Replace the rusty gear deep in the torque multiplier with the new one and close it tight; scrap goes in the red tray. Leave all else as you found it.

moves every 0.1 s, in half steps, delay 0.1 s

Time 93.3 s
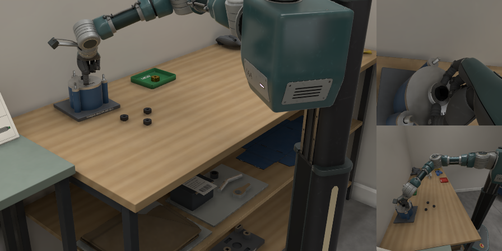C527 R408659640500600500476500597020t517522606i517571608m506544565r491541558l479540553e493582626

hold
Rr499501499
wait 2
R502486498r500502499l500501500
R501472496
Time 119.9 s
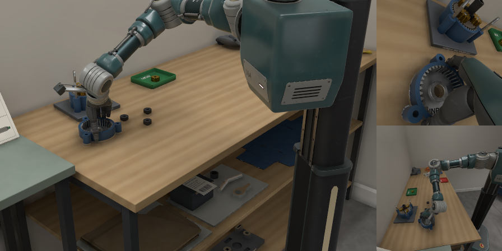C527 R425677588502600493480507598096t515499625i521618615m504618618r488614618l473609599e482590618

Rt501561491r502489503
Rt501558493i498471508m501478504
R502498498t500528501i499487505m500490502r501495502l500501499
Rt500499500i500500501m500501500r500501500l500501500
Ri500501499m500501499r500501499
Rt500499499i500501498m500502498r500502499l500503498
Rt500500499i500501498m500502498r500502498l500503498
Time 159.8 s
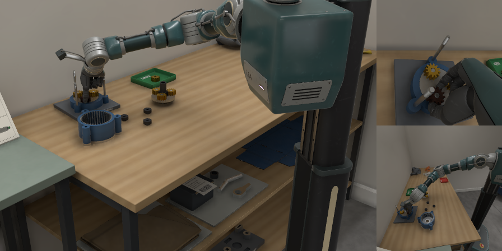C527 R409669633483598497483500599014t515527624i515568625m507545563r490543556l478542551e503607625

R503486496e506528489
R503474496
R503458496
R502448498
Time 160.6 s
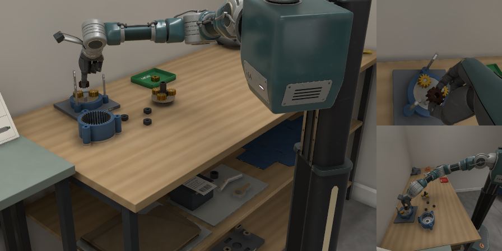C527 R409654632483598498483499599014t515527624i515568625m507545563r490543556l478542551e504607625

R502442498
R506448499
R516460502
R532478504498502500500
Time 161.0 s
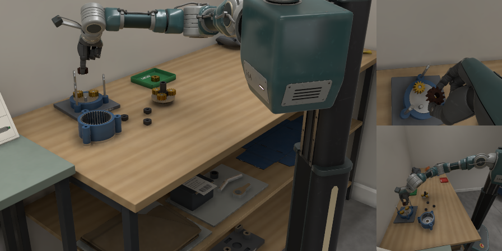C527 R409642632483598498483499599014t516527624i515568625m507545563r490543556l478542551e504603627

R551494509498504500500e541506512
R569506514500506500500t500512497
R586512518500508498500
R598514522500510500500
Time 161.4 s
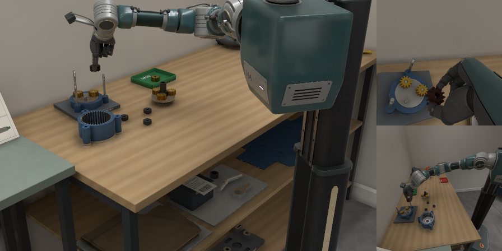C527 R421642635483598498486500599014t515527624i515568625m507545563r490543556l478542551e512604629

R606516525500510500500
R608516525500512500500e594552481
R608514525500512500500e592540479
R606514525502510498500e592536475
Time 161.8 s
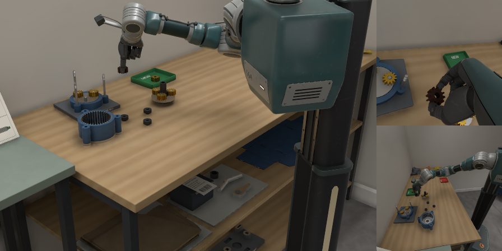C527 R444645641482598499494500600014t515527624i515568625m507545563r490543556l478542551e532617626

R606516525502510498500e593532469
R606518523500512500500e592524464
R606516523500512500500e589526456
R604516523500510500500e584526447
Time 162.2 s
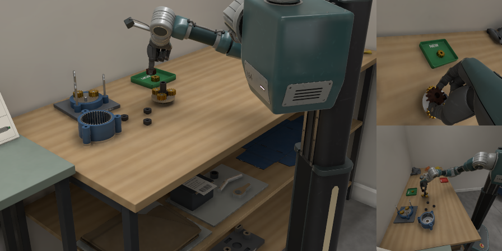C527 R467649647482598501503500600014t515527624i515568625m507545563r490543556l478542551e552624619

R604518523500510498500e582518445
R604518523500510498500e582506447
R604516523500510500500e575508442
R604516523500510500500e560524430
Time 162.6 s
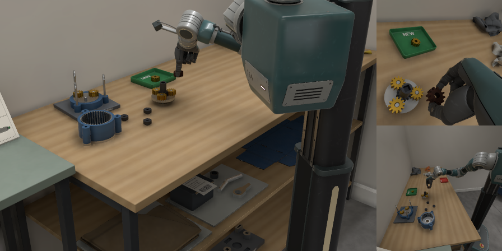C527 R489652653483598502510500599014t515527624i515568625m507545563r490543556l478542551e571628608

R604516523500512500500e552520429
R602516524500512500500e541522427
R604516525500510500500e536518430
R602518522500510500500
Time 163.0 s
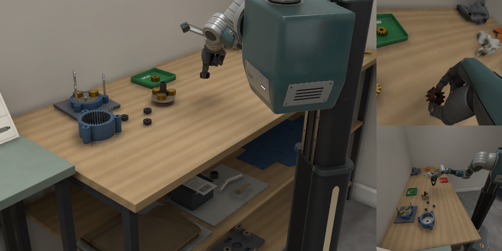C527 R512656659482598503518500598014t515527624i515568625m507545563r490543556l478542551e584632592

R604518523500512498500
R604516523500512498500
R602514522502510500500e521502452
R602516522502510500500e510510455
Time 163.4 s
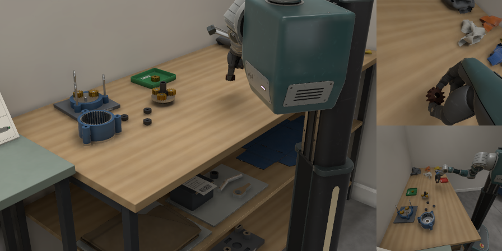C527 R535659664483599504526500597014t515527624i515568625m507545563r490543556l478542551e592632579

R602518522500510500500e507508465
R602516524500510500500e498512471
R602514524500512500500e483524477
R602514522502512498500e470536486
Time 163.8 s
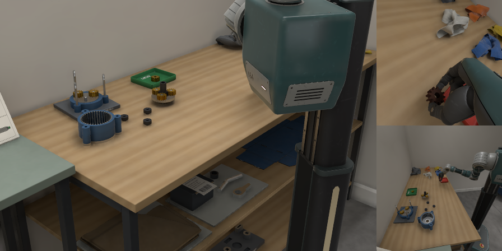C527 R558663670483598506533500594014t515527624i515568625m507545563r490543556l478542551e594634571

R602516522502510498500e462540495
R600518522500510500500e475522505
R588514518500510500500e497498510
R570508516500508498500
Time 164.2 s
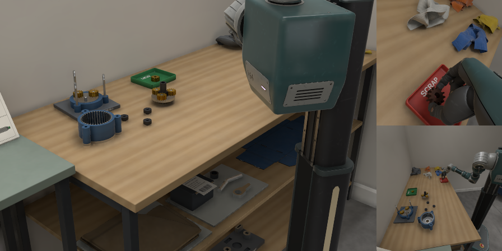C527 R580667676483598507541500591014t515527624i515568625m507545563r490543556l478542551e588640569

R541504508
R514500502
R500498498
hold
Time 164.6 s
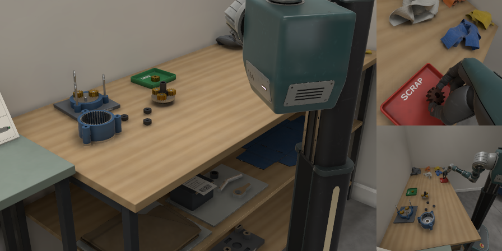C527 R588668678484598507543500590014t515527624i515568625m507545563r490543556l478542551e589638570

hold
hold
R496498497
R494498497
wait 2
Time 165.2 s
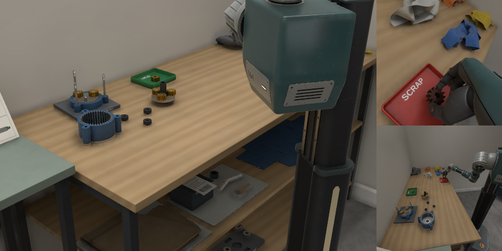C527 R588668678485599508543500590014t515527624i515568625m507545563r490543556l478542551e589638570

R498516498
R498534498
R498542498
R498538498
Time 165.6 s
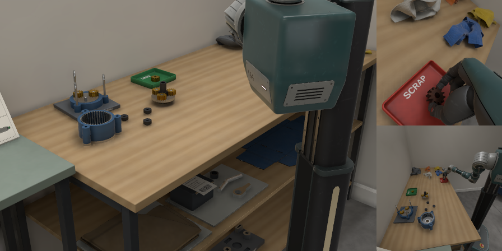C527 R588673678484598507543500590014t515527624i515568625m507545563r490543556l478542551e588640569

R498528498
R498516498
R499512496
hold
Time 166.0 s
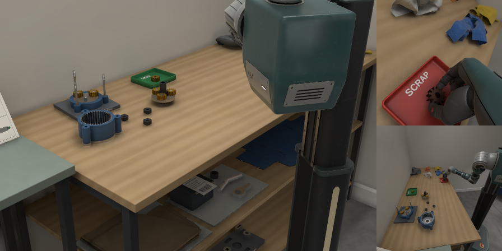C527 R588677678485598508543499590014t515527624i515568625m507545563r490543556l478542551e587641569

hold
R498498498500500500500
hold
hold
R498500498
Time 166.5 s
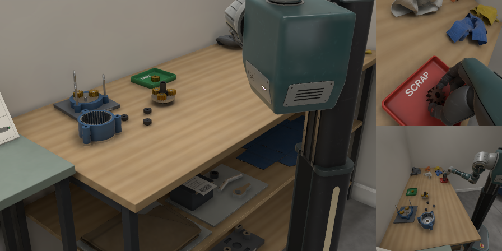C527 R588677678485598508543499590014t515527624i515568625m507545563r490543556l478542551e587641569

hold
R498498498
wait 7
Rt502511497i502489498
Rt501505499i501495499
Rt500499500i499500500
Ri500501500
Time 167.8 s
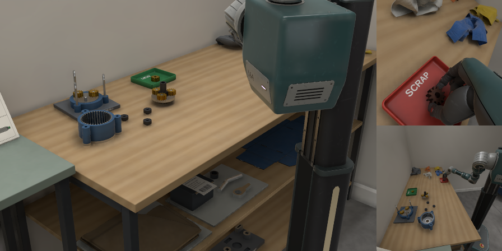C527 R587677678485598508543499590015t515527624i515568625m507545563r490543556l478542551e587641569

Rt500499500i500502500
Rt500498500i500502500
Rt500496500i500504500
Rt500493500i500505500m500499505r500498504l500499504
Rt500495500i500503500m500499506r500499504l500499503
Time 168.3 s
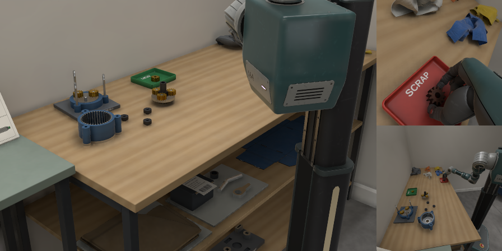C527 R587677678485598508543499590020t515523624i515571625m507545563r490543556l478542551e587641569

Rm500500506r500498507l501498506
Rm500500506l500500503
R498482498m500499505r500500503l500500503
R499462496m500499504r500500502l500500502
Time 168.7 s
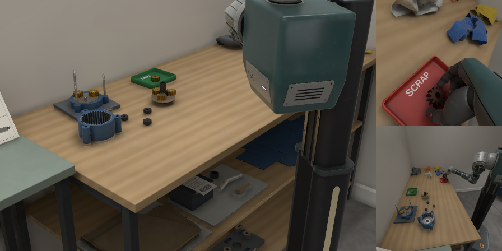C527 R587677678484598508543499590026t515519624i515575625m507544570r490541563l478540556e587641569

R490452497500498500500r500500502
R478454501500494498500
R450468509498490498500r500500502l501500501
R423486514498488498500
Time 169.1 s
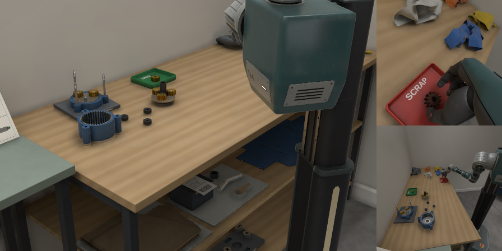C527 R585668678485599508541499591025t515519624i515575625m507543574r490541565l478540558e589639570

R404498519501486496500
R394500520501484496500l500499501
R390502521499484496500
R390502521499484496500
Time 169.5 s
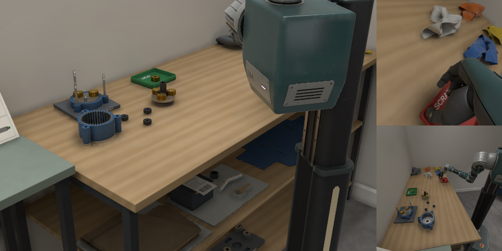C527 R569667682487599506533499594025t515519624i515575625m507543574r490541566l479540559e584640577

R390502521501482496500
R390502519501482496500
R390502519501484496500
R390500521501484496500
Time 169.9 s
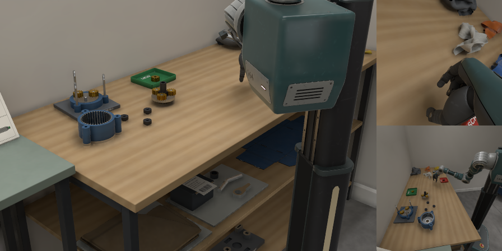C527 R543668687489599504519498598025t515519624i515575625m507543574r490541566l479539560e576642586

R390502521501484496500
R390502521501484496500
R390502519499484496500
R390500519501484496500
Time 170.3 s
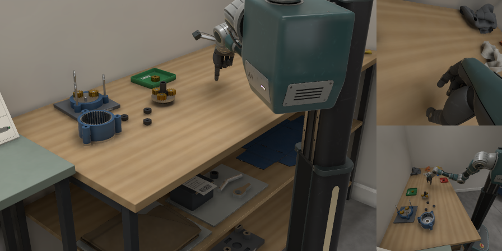C527 R519669692492600502507498600025t515519624i515575625m507543574r490541566l479539560e565642597

R390500519501484496500
R392500521501484496500
R392500521501484496500
R390502519501482496500
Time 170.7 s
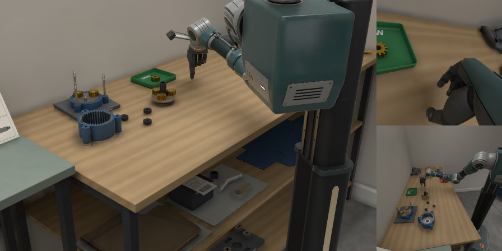C527 R495669697495600501495499600025t515519624i515575625m507543574r490541566l479539560e550639607

R390502519501482496500e423464544
R392500519501484496500e420460541
R407500517501488496500e425462534
R427500514500490498500e434468523
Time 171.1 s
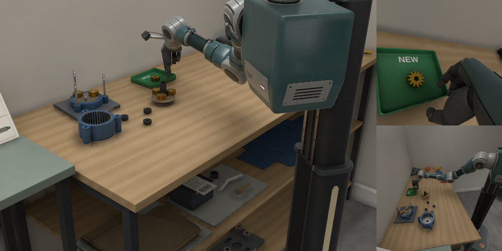C527 R472670701499600500482500598025t515519624i515575625m507543574r490541566l479539560e534632616

R457498506e458478512
R484496500
hold
hold
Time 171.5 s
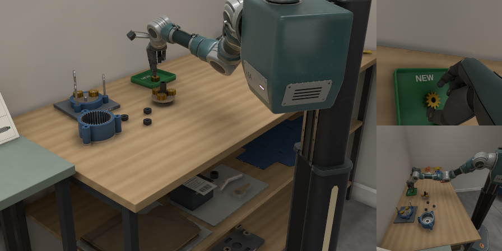C527 R461671704500600500478500598025t515519624i515575625m507543574r490541566l479539560e525627620

hold
R502500498500498500500
R502500498500500500500t500496500i500504500
R504502499500506500500
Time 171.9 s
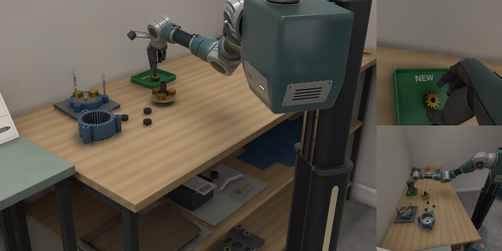C527 R461671704500600500477500597025t515519624i515575625m507543574r490541566l479539560e525627620

R506504497500510500500
R508508497500510500500
R506508499502510500500
R504508499502512500500
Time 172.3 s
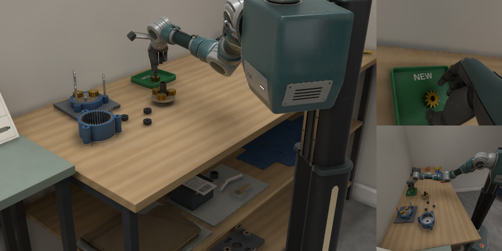C527 R462672704500600500483500599031t515515624i515578625m507543574r490541566l479539560e525628619

R504508499500510500500
R502508498500508500500
R502508498500508500500
R502508498
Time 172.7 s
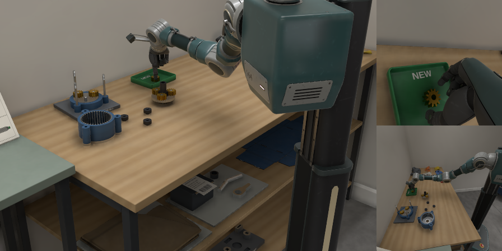C527 R463674704500600501490499600031t515515624i515578625m507543574r490541566l479539560e524628619

R502508498
R501508496
R501508496
R502506498
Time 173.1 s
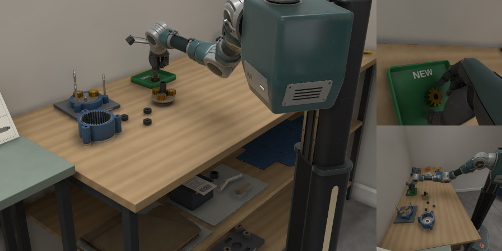C527 R463676704500600500492500600031t515515624i515578625m507543574r490541566l479539560e523629618

R502506498
R501506496
R501506496
R502498498
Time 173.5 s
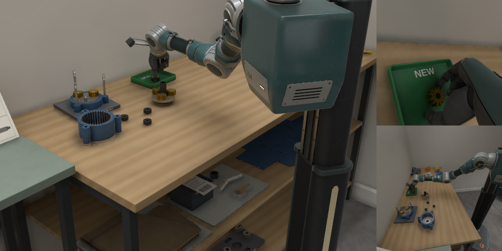C527 R463678704500600501492499600031t515515624i515579625m507543574r490541566l479539560e523629618

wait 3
R501498496
hold
Rt500503500i500498500
R501498496t500506500i500495500
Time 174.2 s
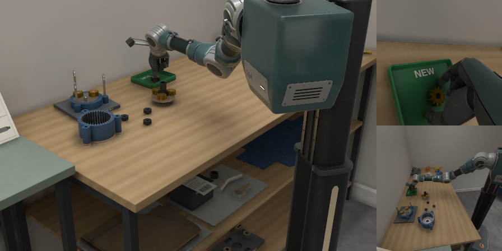C527 R463678704500600500492500600031t515515624i515579625m507543574r490541566l479539560e523629618

R501496494
Rt500505500i500495500
Rt500504500i500496500
Ri500496500
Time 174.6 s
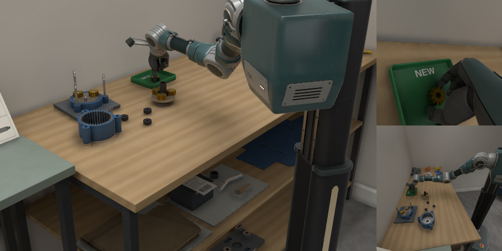C527 R462678704500600500492500600022t515521624i515573625m507543574r490541566l479539560e523629618

Rt500503500i500496500
Rt500504500i500496500
Rt500504500i500495500
Rt500501500i500501500
Rt501504499i501496499r500500499
R502498498t501509498i502491498m500500497r500500497l501501498
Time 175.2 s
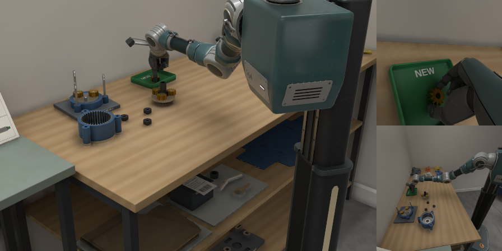C527 R462678704500600500492500600017t515525625i515570625m507543574r490541566l479539560e523629618

R505498497t501512497i502487497
R505498497m500500497r500500497l501500497
Rt501512497i501488497m500500497r500500497l500500497
Rm500500497r500500497
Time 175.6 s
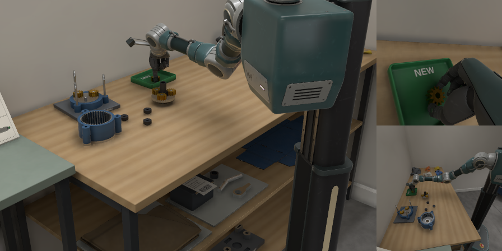C527 R463678704500600500492500600014t515526624i516568625m507543571r490541563l479539557e523629618

Rm500500497r500500497l500500498
R500486498t500506499i500494499m500500497r500500497l500501498
R500462498t500504499i500495499m500500497l500501498
R497442492500496500500m500501498r500501498
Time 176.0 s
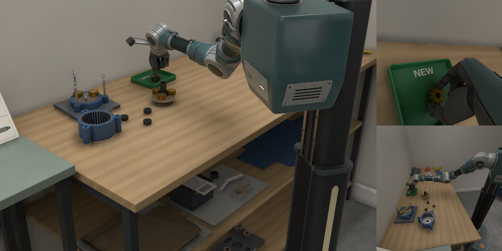C527 R463676704500600500492500600015t515526624i515568625m507543567r490540559l479540554e523629618

R489436480500486500500
R473442462500478500500t500507499i501493499r499501499
R456450439500472500500t500508498i501492498m500500499r499501499l500501499
R444458424500468500500t501509498i502491498
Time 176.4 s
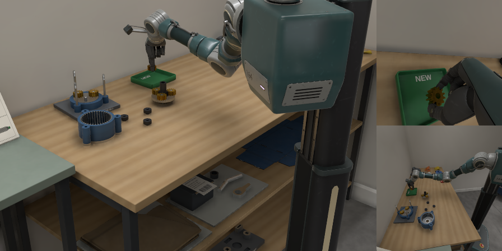C527 R459663698500600501481499598016t515526624i515568625m507544565r490541558l478541553e526628619

R441460419500466500500t501510498i502489498m500501498r500501498l500501498
R439462419498466500500t501512497i502489497e496496501
R439462419498466500500i502488497r500501499
R441462419498466500500
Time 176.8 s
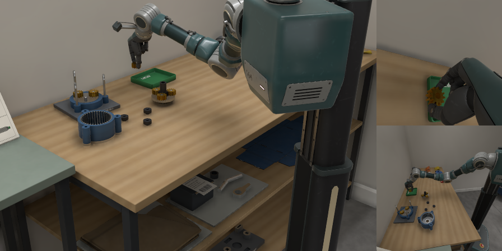C527 R445655681500600501457500590015t515526624i515567625m507545563r490542556l478542551e526630618

R441460419500466502500t501512497
R439462419500466502500
R439466419498466500500
R439470419498466500500
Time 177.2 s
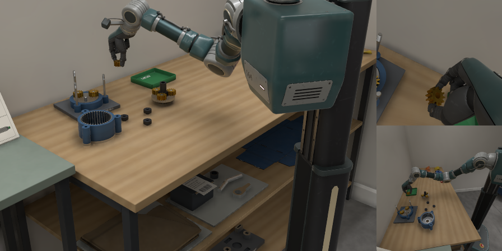C527 R434648666500600501438499578015t515526624i516567625m507545563r490543556l478542551e523628619

R439474417500466502500e471480508
R439480415500466502500
R437482414500466500500
R442490421498468500500
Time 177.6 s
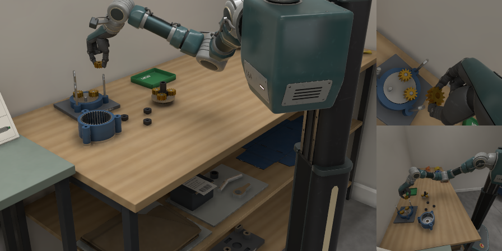C527 R418643645500600501418500557015t515526624i516567625m507545563r490543556l478542551e516624620

R452504437498474502500
R468524455500482502500
R485546476500488502500
R497562492
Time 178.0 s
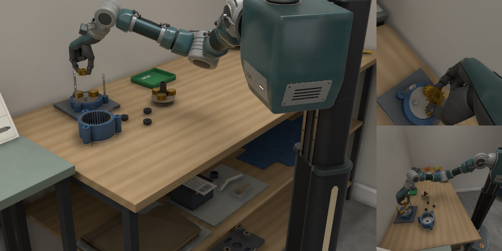C527 R409646633501600501409500542015t515526624i516567625m507545563r490543556l478542551e510623619

R502572498
R504566499
R504548499500500500500
R502524498
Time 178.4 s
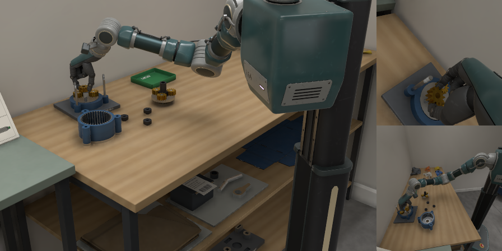C527 R409661633500600500409500541015t515526624i516567625m507545563r490543556l478542551e512628616

R502508498
hold
hold
Rt502512497
hold
